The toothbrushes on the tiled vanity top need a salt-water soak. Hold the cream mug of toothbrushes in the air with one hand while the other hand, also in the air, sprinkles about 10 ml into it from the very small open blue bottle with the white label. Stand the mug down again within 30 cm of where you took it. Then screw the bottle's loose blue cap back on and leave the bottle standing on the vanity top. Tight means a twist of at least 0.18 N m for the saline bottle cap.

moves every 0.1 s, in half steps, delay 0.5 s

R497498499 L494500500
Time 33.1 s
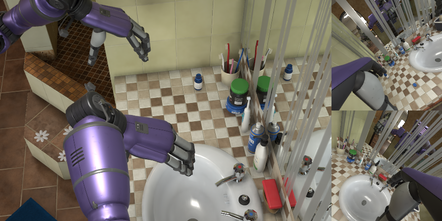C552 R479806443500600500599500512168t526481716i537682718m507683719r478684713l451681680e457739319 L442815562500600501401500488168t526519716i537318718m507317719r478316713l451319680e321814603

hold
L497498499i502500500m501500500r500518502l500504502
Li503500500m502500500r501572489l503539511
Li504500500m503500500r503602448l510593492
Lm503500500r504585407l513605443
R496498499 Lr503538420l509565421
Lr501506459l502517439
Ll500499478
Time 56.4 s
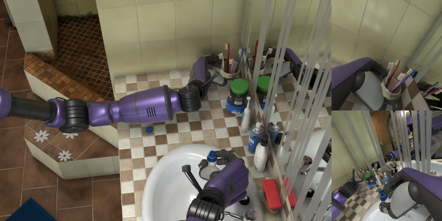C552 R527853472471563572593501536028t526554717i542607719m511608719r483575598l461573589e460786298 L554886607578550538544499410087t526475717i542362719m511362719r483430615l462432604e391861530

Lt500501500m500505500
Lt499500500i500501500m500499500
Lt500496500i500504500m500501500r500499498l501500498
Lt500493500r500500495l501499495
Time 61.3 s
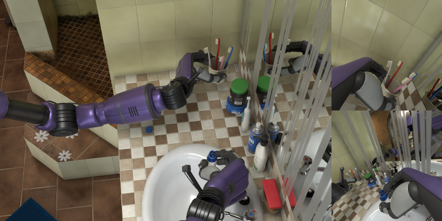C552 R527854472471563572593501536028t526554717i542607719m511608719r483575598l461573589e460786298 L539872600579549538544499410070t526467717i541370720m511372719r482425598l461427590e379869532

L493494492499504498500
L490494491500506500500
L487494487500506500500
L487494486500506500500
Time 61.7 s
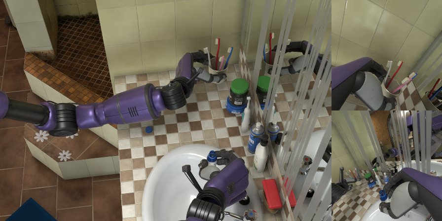C552 R527854472471563572593501536028t526554717i542607719m511608719r483575598l461573589e460786298 L539872599579549538544499410070t526467717i541370720m511372719r482425598l461427590e379869532

L488494483501508497500
L486494484501508497500
L483494481499510498500
L482490479500510500500
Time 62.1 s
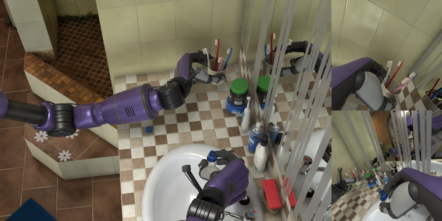C552 R527853472471563572593501537028t526554717i542607719m511608719r483575598l461573589e460786298 L538872598580548536542498409070t526467717i541370720m511372719r482425598l461427590e376871533

L480492477500512500500e487500511
R494496502499502498500 L481492477499512498500e483500512
R493496504 L480492477499512498500e484502510
R492494509501500496500 L481492475500512500500e486504509
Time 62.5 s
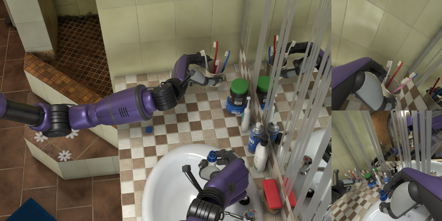C552 R527854472471563572593501537028t526554717i542607719m511608719r483575598l461573589e460786298 L535871594582548531536498407070t526467717i541370720m511372719r482425598l461427590e371873534

R492494509500500494500 L481492477500512500500e486502509
R494492513500502494500 L481492477499512498500e486502509
R492490520499502492500 L480492477501512497500e486500509
R489492525497502491500 L481494477502512499500
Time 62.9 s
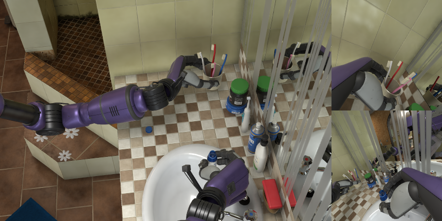C552 R528853472472563572593500536028t526554717i542607719m511608719r483575598l461573589e460786298 L531870588585548523528497404070t526467717i541370720m511372719r482425598l461427590e364875537

R491490529499502490500 L481494477500512500500
R492492532498502488500e499510545 L481494477500512500500
R492492532500502487500e499512545 L481492477499512498500t503482498i499511498m500509498r500499499l501500499
R491490535500502487500e499514547 L481492477499512498500
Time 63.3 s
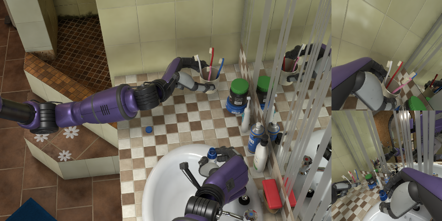C552 R528853475474564573593497536028t526554717i542607719m511608719r483575598l461573589e460786300 L528868582587547516519497402070t526467717i541370720m511372719r482425598l461427590e357877540

R493494534500502487500e497522547 L480494477500512500500
R497492533500502487500e497522546 L481496477500512500500
R495488534500502487500e495522546 L483492476500512500500
R495490534500502487500 L481496475500514500500
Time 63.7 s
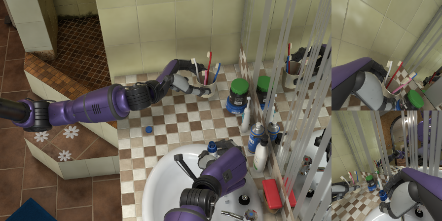C552 R528851481480567571593490536028t526554717i542607719m511608719r483575598l461573589e460786305 L524868576588547509511498401070t526467717i541370720m511372719r482425598l461427590e350877543

R495490535502502487500 L481492477499514498500
R495494534500502487500 L481494477500512500500
R497492533500502487500 L481494477500512500500
R495492534500502487500 L483492474500512500500e494492519
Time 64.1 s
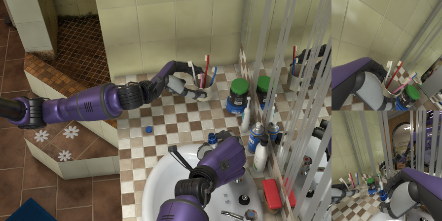C552 R529849489486569571592482536028t526554717i542607719m511608719r483575598l461573589e460789311 L521867571588547501502498400070t526468718i541371719m511373719r482425598l461427589e343878546

R495492534502502487500 L481494477500512500500
R493494534502502487500 L481494477499512498500
R497494533500502487500 L481494477500512500500
R497494533500502487500 L481494475500514500500
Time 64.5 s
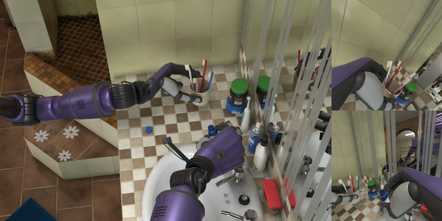C552 R530848496493571570590474536028t526554717i541607719m511608719r483575598l461573589e459794318 L517866565588547493493498400070t526468718i541371719m511373719r482425598l461427589e337877550

R495494535502500487500 L482492479500512500500
R495496534502502487500e485518549 L482496479498512501500t501481497i499510498m500508498
R495496534500502487500e484518552 L483494474499514498500
R495496534500502487500e482520553 L481494477500512500500
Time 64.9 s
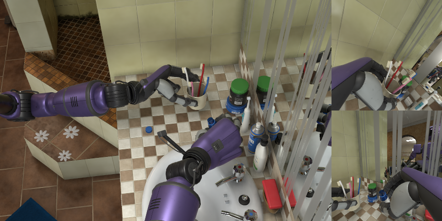C552 R531846503500572569587466535028t526554717i541607719m511608719r483575598l461573589e458798325 L513866559587547485485498401070t526468718i541371719m511373719r482425598l461427589e331875554

R495498534500502487500 L481496477500512500500
R497496533501502485500 L483492476500512500500e500482523
R497496533501502485500 L483494476500512500500
R495498534500502487500 L481494477500512500500
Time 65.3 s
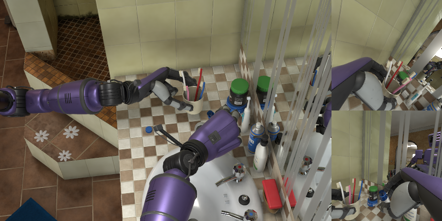C552 R532846511506572569584459536028t526554717i541607719m511608719r483575598l461573589e456801332 L510865554585547477476497403070t526468718i541371719m511373719r482425598l461427589e325873558

R495498534500502487500 L483496481500512500500
R496496531502502487500 L485494482499510498500
R497498528502502487500 L488496483500508500500
R496498525501502489500e479508550 L488496485500508500500
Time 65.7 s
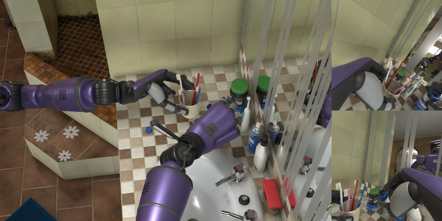C552 R532845518513572568580452536028t526554717i541607719m511608719r483575598l461573589e453804340 L506864548583547470468498405070t526468718i541371719m511373719r482425598l461427589e320870563

R497496522501502491500e483496544 L492494488500508500500
R496494518502502493500e486494539 L490496491498506501500
R496498512500502494500 L490496491498504501500
R498498505 L493496492500504500500
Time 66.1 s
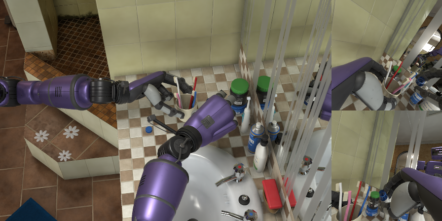C552 R533845526520572567575445537028t526554717i541607719m511608719r483575598l461573589e450808348 L503864543581547464460498408070t526468718i541371719m511373719r482425598l461427589e316867566

R497498503501500497500
R496496501 L495498498
L496498499
hold
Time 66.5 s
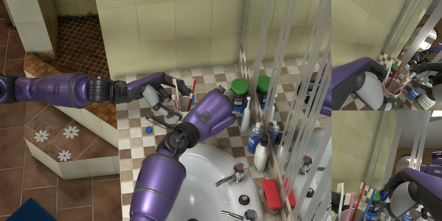C552 R533845531524570567572441536028t526554717i541607719m511608719r483575598l461573589e448808354 L502863541579547460456497410070t526468718i541371719m511373719r482425598l461427589e314865569

hold
hold
Ri498491498m500492497r499501499
hold
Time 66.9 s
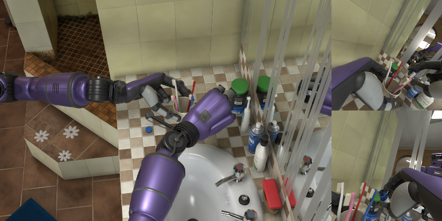C552 R534845531526570567571440536028t526554717i541607719m511608719r483575598l461573589e447809355 L501863539578547459455497411070t526468718i541371719m511373719r482425598l461427589e314864570

R495498498
hold
hold
R496498499
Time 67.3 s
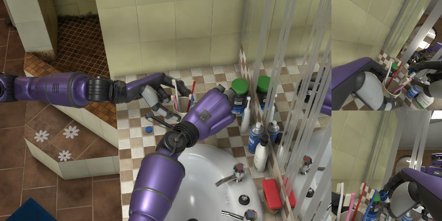C552 R534845531526570567571440536028t526554717i541607719m511608719r483575598l461573589e447809355 L501863540578547459455497411070t526468718i541371719m511373719r482425598l461427589e314864570

hold
R489500499499498496500
R477502501499498490500
R464504506498498482500e483530512
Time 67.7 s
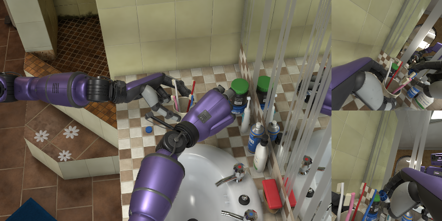C552 R533845531526570567571440535027t526554717i541607720m511608719r482575598l461573589e447809355 L501863540578547459455497411070t526468718i541371719m511373719r482425598l461427589e314864570

R450508509497496473500e482536510
R448508509498496469500e482534508
R454508507497496467500e480534511
R466506505497496467500e479534513
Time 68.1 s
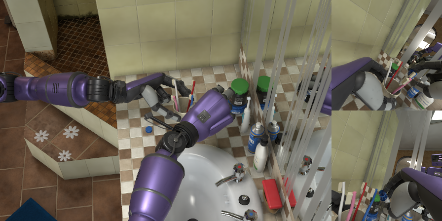C552 R532845531527570567570438537027t526554717i541607720m511608719r482575598l461573589e447809355 L501863540578547459455497411070t526468718i541371719m511373719r482425598l461427589e314864570

R474506505498496469500e477538514
R480502503498498471500e475540515
R485496501499498473500e477534514
R491492499500498477500e480526515
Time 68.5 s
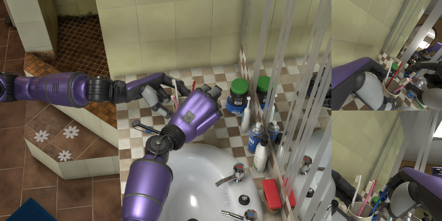C552 R524846533539564566555426539027t526554717i541607720m511608719r482575598l461573589e445816353 L501863540578547459455497411070t526468718i541371719m511373719r482425598l461427589e313864570

R496492499500498483500e484516516
R496494499500500487500
R494492500501500489500
R493490498501500489500
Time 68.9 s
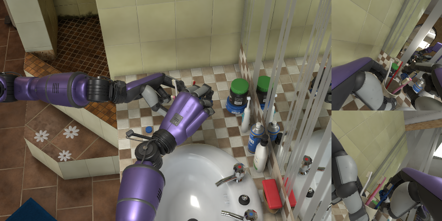C552 R520847534553555564536417542027t526554717i541607720m511608719r482575598l461573589e442822353 L501863540578547459455497411070t526468718i541371719m511373719r482425598l461427589e313864570

R495490498501500489500
R495494498501500489500
R496494499499500492500
R496494499500500494500
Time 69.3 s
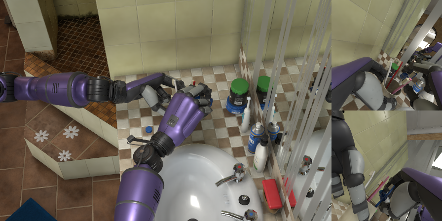C552 R520846534559549564525413543027t526554717i541607720m511608719r482575598l461573589e440826354 L501863540578547459455497411070t526468718i541371719m511373719r482425598l461427589e313864570

hold
hold
hold
hold
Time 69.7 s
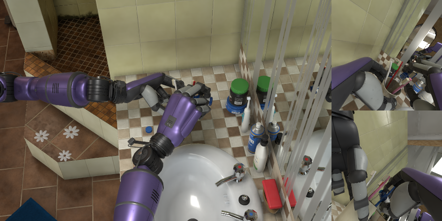C552 R520845534563544564518412544027t526554717i541607720m511608719r482575598l461573589e439827354 L501863540578547459455497411070t526468718i541371719m511373719r482425598l461427589e313864570

hold
hold
hold
hold
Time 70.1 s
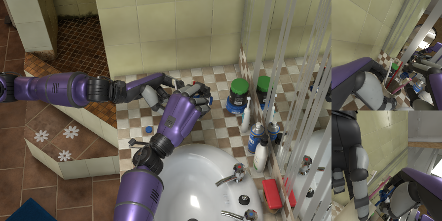C552 R520844534564543564516411544027t526554717i541607720m511608719r482575598l461573589e439828354 L501863540578547459455497411070t526468718i541371719m511373719r482425598l461427589e313864570

hold
hold
hold
hold
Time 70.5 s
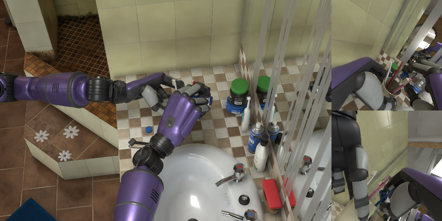C552 R520844534564543564516411544027t526554717i541607720m511608719r482575598l461573589e439828354 L501863540578547459455497411070t526468718i541371719m511373719r482425598l461427589e313864570

hold
R497496497500500506500
R497500499501500516500
R501500497503500527500
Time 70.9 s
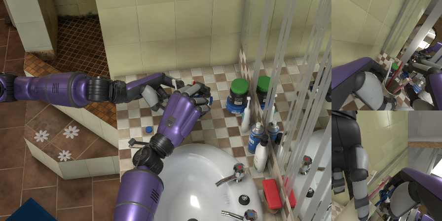C552 R520844534564543564516411544027t526554717i541607720m511608719r482575598l461573589e439828354 L501863540578547459455497411070t526468718i541371719m511373719r482425598l461427589e313864570

R503500497503500533500e507482508
R505498496503500533500
R509494497503500533500
R516492497502500535500
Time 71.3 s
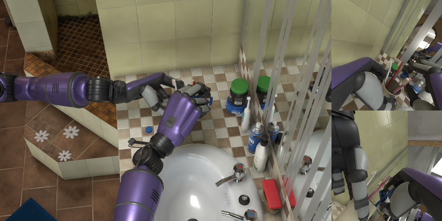C552 R520845534562545564519412543027t526554717i541607720m511608719r482575598l461573589e439828354 L501863540578547459455497411070t526468718i541371719m511373719r482425598l461427589e313864570

R526486495501500534500e518444515
R536484494501500534500e519432519
R548482492501500534500e517424526
R548480492502500529500e512430530
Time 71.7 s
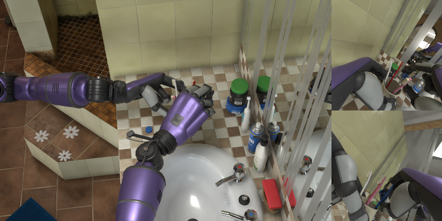C552 R521847534549557566540418541027t526554717i541607720m511608719r482575598l461573589e441825353 L501863540578547459455497411070t526468718i541371719m511373719r482425598l461427589e313864570

R537480491501500521500e503448528
R521484493499502511500e496470527
Re491490524
hold
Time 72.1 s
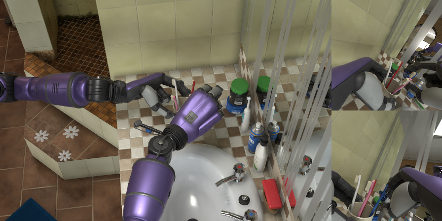C552 R527846534532566567561431539027t526554717i541607720m511608719r482575598l461573589e445814354 L501863540578547459455497411070t526468718i541371719m511373719r482425598l461427589e313864570

hold
hold
hold
hold
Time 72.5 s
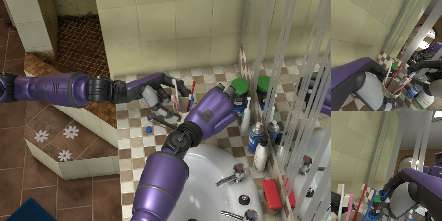C552 R534844533522569569570440539027t526554717i541607720m511608719r482575598l461573589e448802356 L501863539578547459455497411070t526468718i541371719m511373719r482425598l461427589e313864570

hold
hold
Lt503480497i499509499
hold
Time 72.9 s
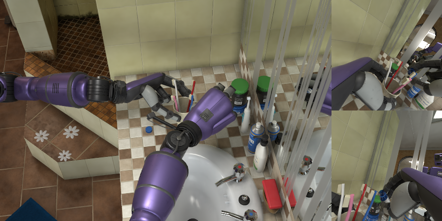C552 R533844533523570568570439538027t526554717i541607720m511608719r482575598l461573589e448802356 L501863540578547459455497411070t526468718i541371719m511373719r482425598l461427589e313864570

hold
hold
hold
hold
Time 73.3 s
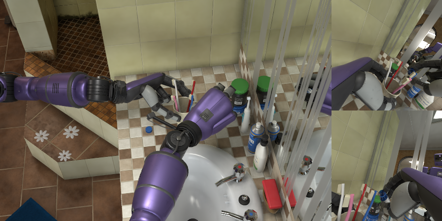C552 R533844533523570568570439538027t526554717i541607720m511608719r482575598l461573589e448803356 L501863540578547459455497411070t526468718i541371719m511373719r482425598l461427589e313864570

hold
hold
hold
hold
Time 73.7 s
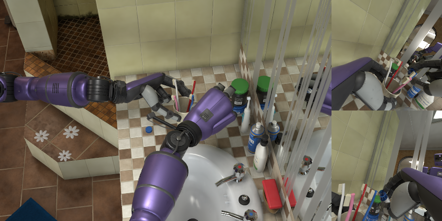C552 R533844533523570568570439538027t526554717i541607720m511608719r482575598l461573589e448803356 L501863540578547459455497411070t527468718i541370720m511372719r482425598l461427589e313864570

hold
hold
hold
hold
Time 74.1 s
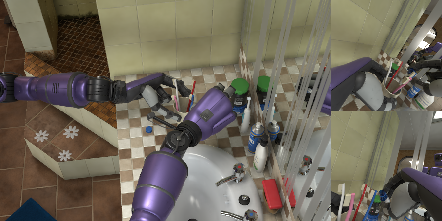C552 R533844533523570568570439538027t526554717i541607720m511608719r482575598l461573589e448803356 L501863540578547459455497411070t527468718i541370720m511372719r482425598l461427589e313864570

Lt501481497
hold
hold
hold
